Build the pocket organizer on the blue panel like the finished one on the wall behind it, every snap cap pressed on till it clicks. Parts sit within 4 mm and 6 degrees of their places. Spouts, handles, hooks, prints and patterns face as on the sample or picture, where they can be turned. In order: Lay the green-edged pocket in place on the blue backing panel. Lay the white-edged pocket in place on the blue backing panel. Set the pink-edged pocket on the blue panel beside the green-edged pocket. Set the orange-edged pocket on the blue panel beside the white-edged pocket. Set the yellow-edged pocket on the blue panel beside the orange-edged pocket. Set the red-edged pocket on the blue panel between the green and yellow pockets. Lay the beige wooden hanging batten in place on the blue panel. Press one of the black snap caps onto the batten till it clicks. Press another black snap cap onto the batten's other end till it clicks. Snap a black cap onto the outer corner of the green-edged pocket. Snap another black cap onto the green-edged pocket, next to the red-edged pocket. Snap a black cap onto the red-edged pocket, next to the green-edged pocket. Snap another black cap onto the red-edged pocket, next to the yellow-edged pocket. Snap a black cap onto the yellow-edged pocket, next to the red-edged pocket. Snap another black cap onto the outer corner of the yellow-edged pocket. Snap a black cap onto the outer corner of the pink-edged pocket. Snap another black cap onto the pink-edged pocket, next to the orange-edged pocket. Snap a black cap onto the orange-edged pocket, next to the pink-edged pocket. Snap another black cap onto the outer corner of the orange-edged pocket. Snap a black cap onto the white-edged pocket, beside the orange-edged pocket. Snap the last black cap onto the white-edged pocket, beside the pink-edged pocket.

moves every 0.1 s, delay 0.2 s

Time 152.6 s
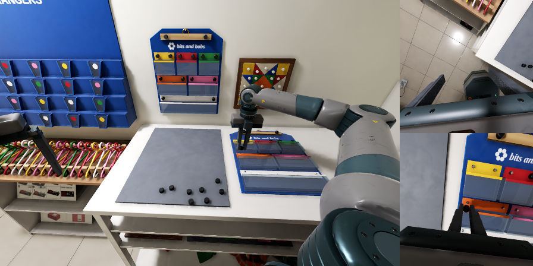C533 R558623406499600499600501496018e617557345 L390584319500600500582500557128e356529241 E465533

R555500548
R546501540
R536502533
R524503523
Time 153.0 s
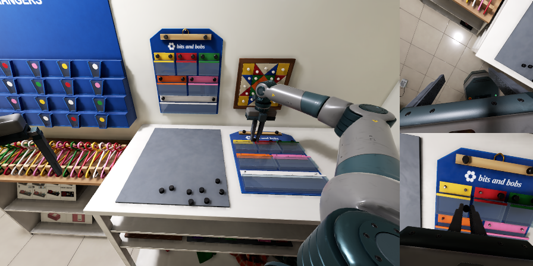C533 R577623423499600499600501496018e616556347 L390584319500600500582500557128e356529241 E465533

R514504515
hold
hold
R500499500
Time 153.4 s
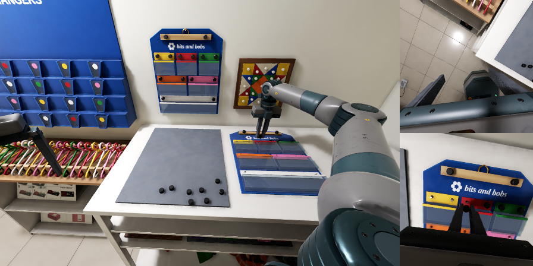C533 R584624429500600500600500496018e613557349 L390584319500600500582500557128e356529241 E465533

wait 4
R499498498
hold
R499498498
hold
hold
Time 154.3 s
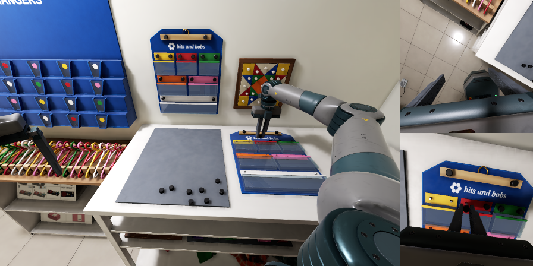C533 R584625429500600500600500496018e613557349 L390584319500600500582500557128e356529241 E465533

R499502500
R500507501
R500511501
R500513501
R500513501
R500512500
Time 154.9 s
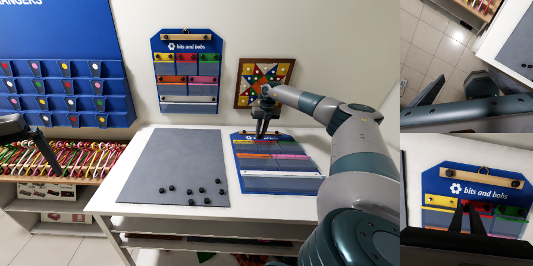C533 R584627430500600500600500496018e613558349 L390584319500600500582500557128e356529241 E465533

R500510499
R500508499
R500505499
hold
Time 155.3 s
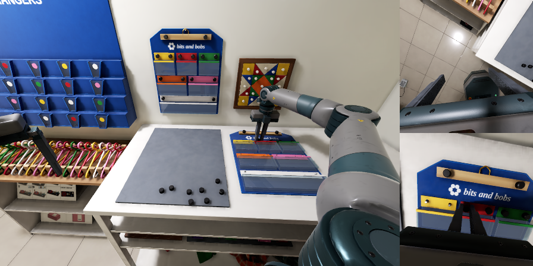C533 R584632430500600500600500496018e612559350 L390584319500600500582500557128e356529241 E465533

hold
hold
R500504499
R500508499
R500512499
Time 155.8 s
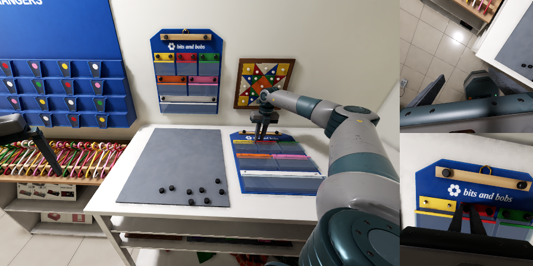C533 R584633431500600500600500496018e612559350 L390584319500600500582500557128e356529242 E465533

R500515499
R500515499
R500514499
R500509499
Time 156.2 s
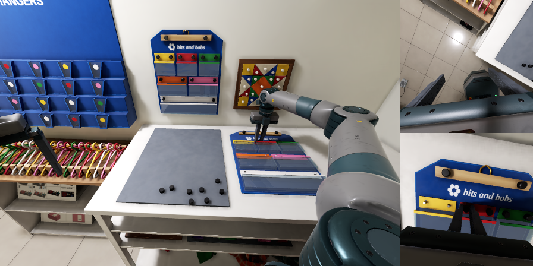C533 R584633432500600501600500495018e612560351 L390584319500600500582500557128e356529243 E465533

R500503499
R500499499
R500497499
R499496499
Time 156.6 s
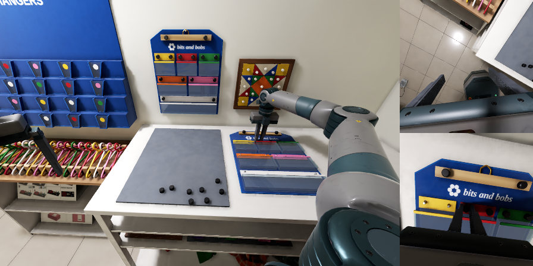C533 R584633431500600500600500496017e612559350 L390584319500600500582500557128e356529242 E465533

hold
hold
R499496499
hold
hold
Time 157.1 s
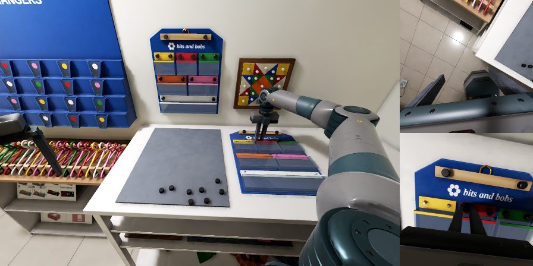C533 R584633430500600500600500496017e612559350 L390584319500600500582500557128e356529241 E465533

R499496499500500500511
hold
R500497499500500500500
hold
R500496499
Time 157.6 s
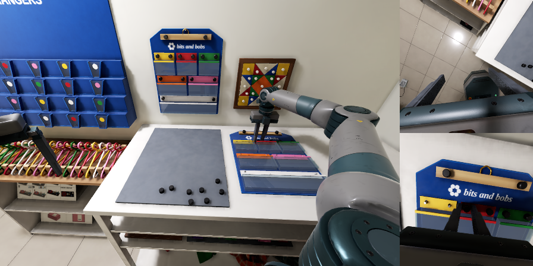C533 R584632430500600500600500496028e612559350 L390584319500600500582500557128e356529241 E465533

R500490498
R496481495
R490473489
R477472478
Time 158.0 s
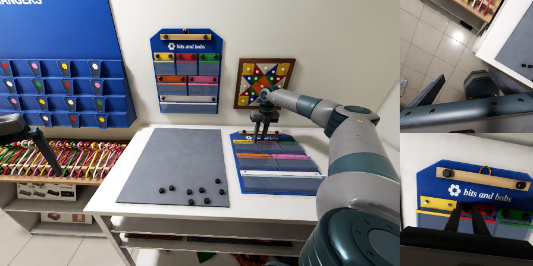C533 R584630430500600500600500496028e612559349 L390584319500600500582500557128e356529241 E465533

R463478465
R450486454500500500503e510495492 Le501500502
R442493446
R438497442
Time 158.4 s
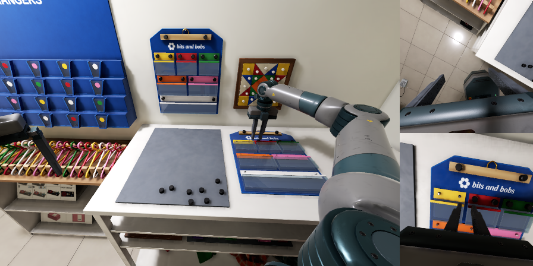C533 R573623421500600501600500496031e616557347 L390584319500600500582500557128e356529241 E465533

R436499440
R435499440
R435499439
R435499439e480498514
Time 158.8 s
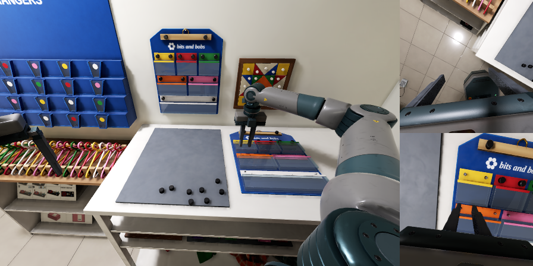C533 R553622403500600501600500496031e617557346 L390584319500600500582500557128e356529241 E465533

R435499439e476497518
R435499440e470497522
R435499440e463496525
R435500440
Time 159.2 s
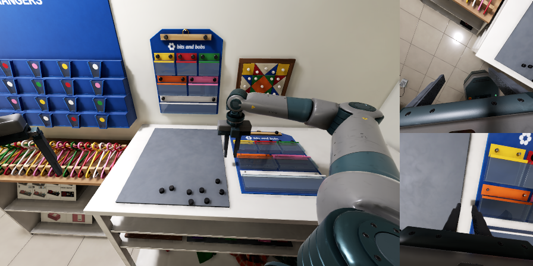C533 R531622384500600501600500496031e610556351 L390584319500600500582500557128e356529242 E465533

R435499440
R438500442
R442500446
R450503453e446501522
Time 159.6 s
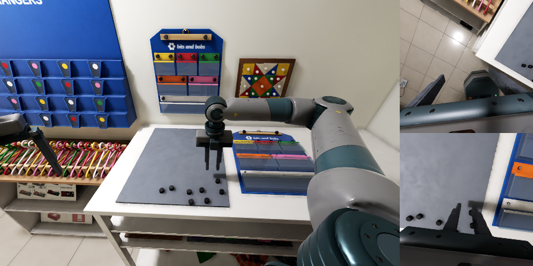C533 R510622365500600501600500496031e594555361 L390584319500600500582500557128e356529242 E465533

R459506461e453501516 Le500503502
R471509471
R482510482
R490507490
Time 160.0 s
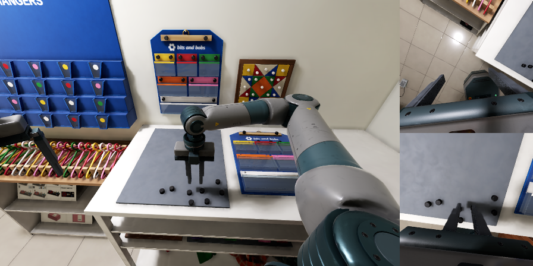C533 R495624351500600500600500496031e578556367 L390584319500600500582500557128e356529242 E465533

hold
hold
hold
hold
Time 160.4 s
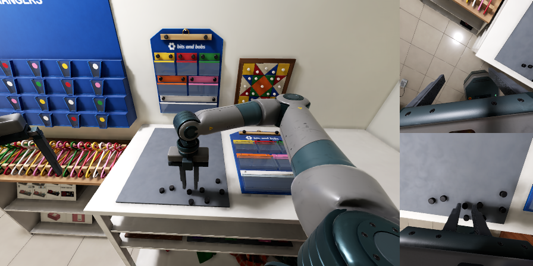C533 R493626349500600500600500496031e575556368 L390584319500600500582500557128e356529242 E465533

hold
hold
R501500500
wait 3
R499503498
R498507497
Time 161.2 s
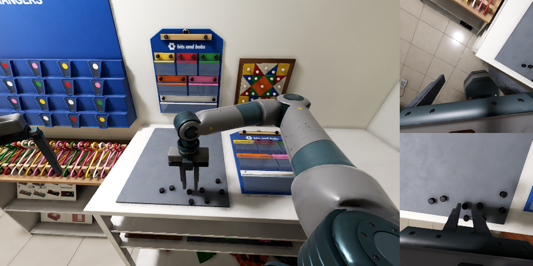C533 R493626349500600500600500496031e576556368 L390584319500600500582500557128e356529242 E465533

R497512496
R498516496
R499515496
R500511498
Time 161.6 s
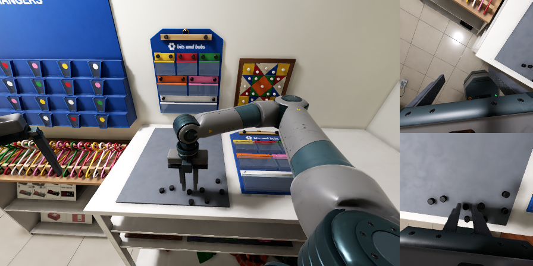C533 R492630349500600500600500496031e574558368 L390584319500600500582500557128e356529242 E465533

hold
R500502499
hold
R500500499500500500469
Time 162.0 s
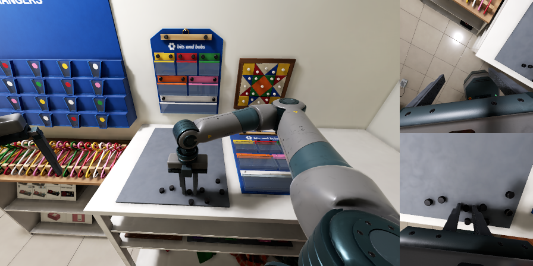C533 R492633348500600500600500496031e574560368 L390584319500600500582500557128e356529242 E465533

R500499499
hold
hold
hold
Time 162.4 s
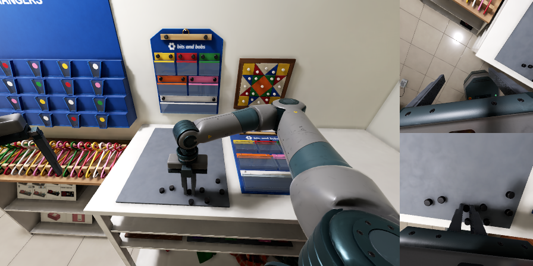C533 R492633348500600500600500496018e574560368 L390584319500600500582500557128e356529242 E465533

hold
R500492499
R501485500
R507476506
R516472515
R531474530e538486489 Le501500502
R545480543e552489482
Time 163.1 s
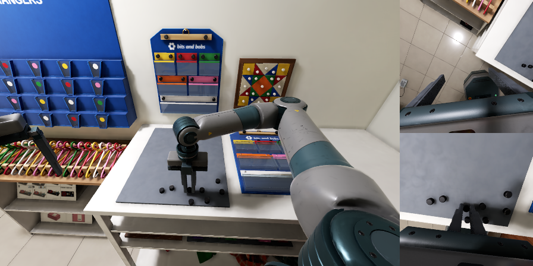C533 R493628349500600500600500496018e577557367 L390584319500600500582500557128e356529242 E465533

R555488554e557496478
R560494559e557501475
R562498562e551502475
R563500562
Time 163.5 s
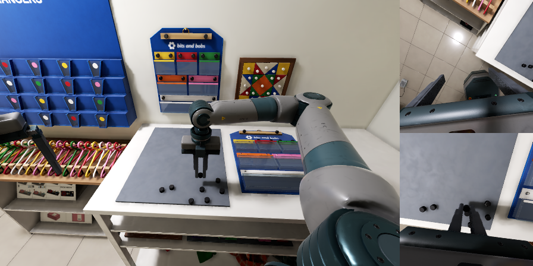C533 R507621364499600499600501496018e595554361 L390583319500600500582500557128e356528241 E465533

R563499562
R563499562
R563499562
R564499562
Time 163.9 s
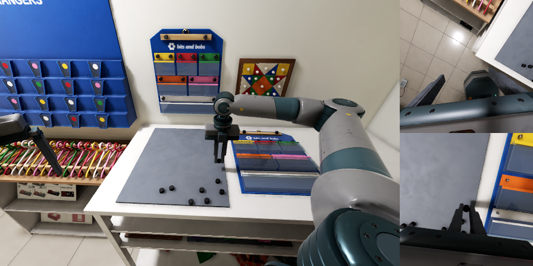C533 R528622385499600499600501496018e609556352 L390584319500600500582500557128e356529241 E465533

R563499563
R562499562502501499500e503498498 Le501501502
R559499559
R554499554
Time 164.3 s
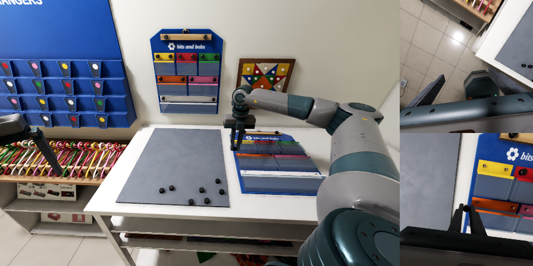C533 R549622406499600499600501496018e613557349 L390584319500600500582500557128e356529241 E465533

R545501545
R536502537
R524504526
R513504517
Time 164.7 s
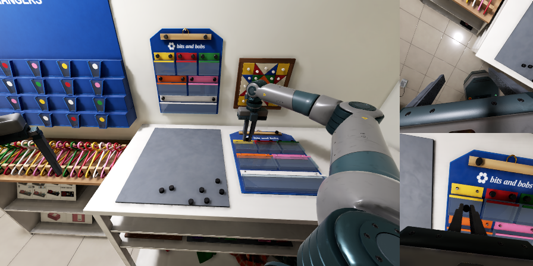C533 R567622423499600499600501495018e611556350 L390584319500600500582500557128e356528241 E465533

R505503508
R502501503
hold
hold
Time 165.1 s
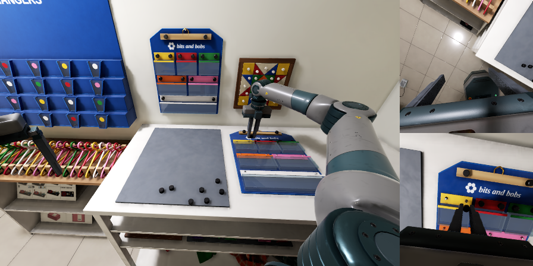C533 R572624429500600500600500495018e610557352 L390584319500600500582500557128e356528241 E465533

hold
hold
hold
R498498498
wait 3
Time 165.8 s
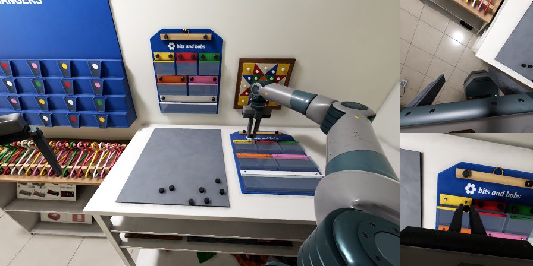C533 R572624429500600500600500495018e609557352 L390584319500600500582500557128e356528241 E465533

hold
R500502501
R500506503
R499511504
R499513504
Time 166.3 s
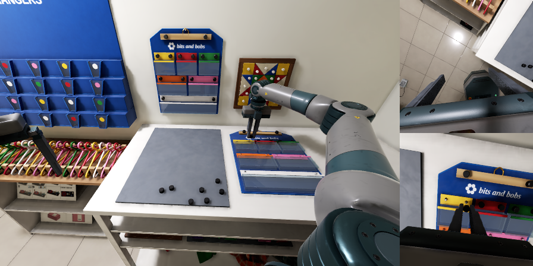C533 R572625429500600500600500495018e609557352 L390584319500600500582500557128e356528241 E465533

R499513502
R500512501
R500510500
R500509499
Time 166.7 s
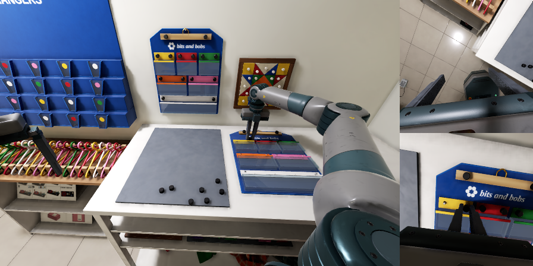C533 R572630431500600500600500495018e608558353 L390584319500600500582500557128e356528241 E465533

hold
hold
hold
hold
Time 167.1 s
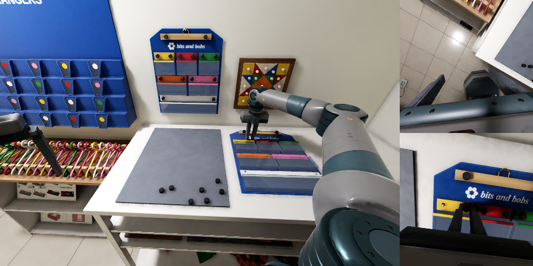C533 R572632431500600500600500495018e607559353 L390584319500600500582500557128e356528241 E465533

R500504499
R500507499
R500511499
R500514499
R500514499
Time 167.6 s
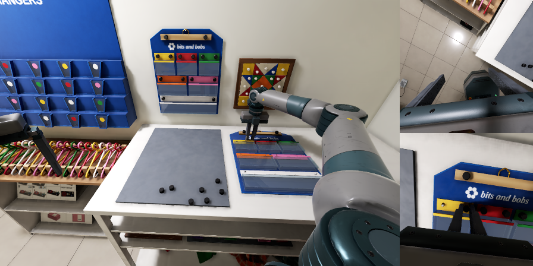C533 R572633431500600501600500495018e607559354 L390584319500600500582500557128e356529242 E465533

hold
R500509499
R500503499
R500500499
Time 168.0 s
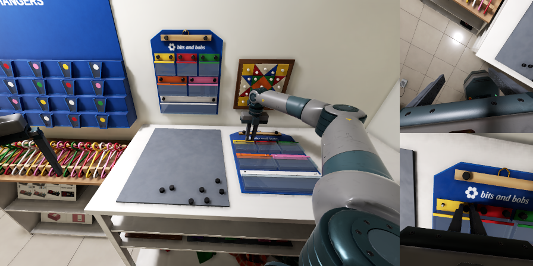C533 R572633432500600501600500495018e607560355 L390584319500600500582500557128e356529243 E465533

R500497499
hold
hold
hold
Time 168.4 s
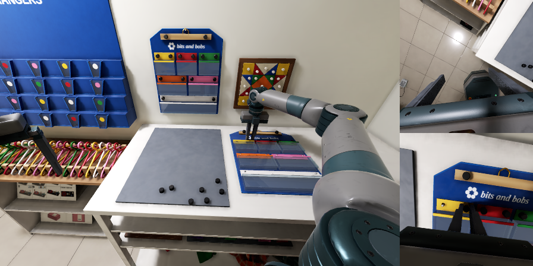C533 R572633431500600500600500495018e607559353 L390584319500600500582500557128e356528242 E465533

hold
R500496499500500500511
hold
hold
hold
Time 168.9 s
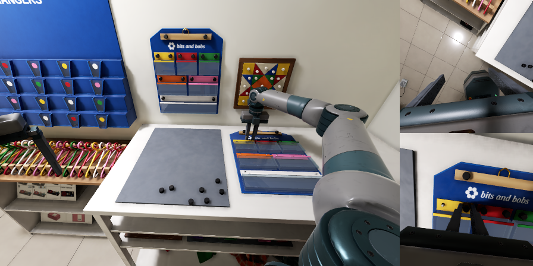C533 R572632431500600500600500495029e607559353 L390584319500600500582500557128e356528241 E465533

R499495498
R500489498
R497480494
R491472487
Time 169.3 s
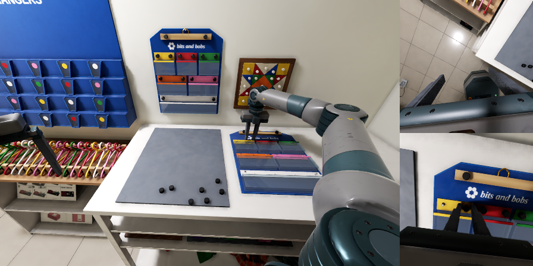C533 R572631431500600500600500495029e608559353 L390584319500600500582500557128e356528241 E465533

R481472472500500500503
R468479456e514493489
R458488441e516495487
R452494431
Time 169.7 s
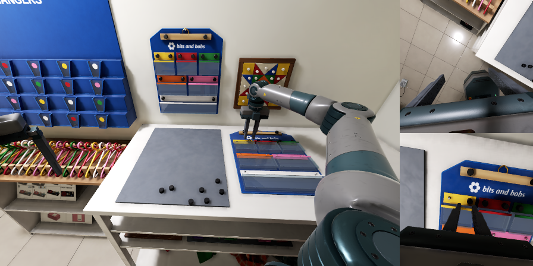C533 R566623424500600501600500495032e611557350 L390584319500600500582500557128e356528241 E465533

R449497426
R447499424
R447499423
R447499423498499501500
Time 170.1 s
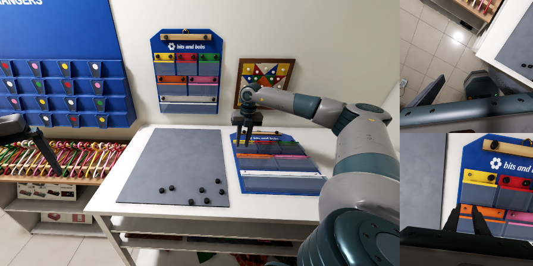C533 R550622401500600502600500495032e616556347 L390584319500600500582500557128e356529241 E465533

R448499425e486498511 Le501501502
R451500430e482497514
R457502438e478497516
R465506449
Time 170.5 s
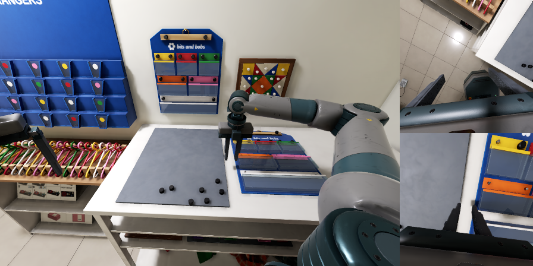C533 R532622377500600501600500496032e613556349 L390584319500600500582500557128e356528242 E465533

R473509462
R483511475
R490509485
hold
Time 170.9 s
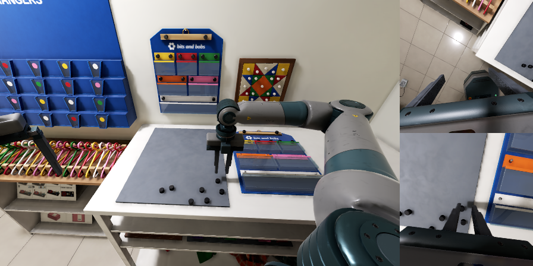C533 R523624364500600500600500496032e607556354 L390584319500600500582500557128e356528242 E465533

hold
hold
hold
hold
R499503498
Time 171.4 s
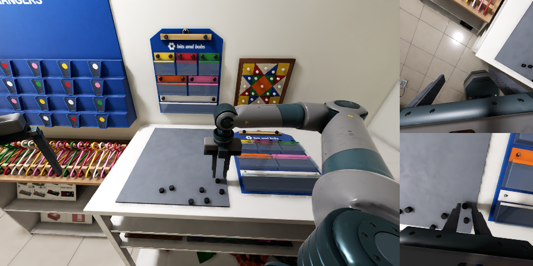C533 R522626362500600500600500496032e606557354 L390584319500600500582500557128e356528242 E465533

R498507497
R497513496
R496517496
R497516496
R499512497
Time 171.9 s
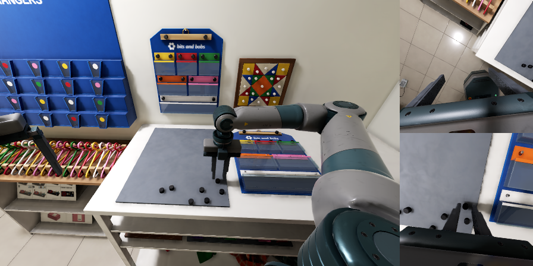C533 R521629362499600500600500496032e606558355 L390584319500600500582500557128e356528242 E465533

hold
R500502499
hold
R500499499501500499468
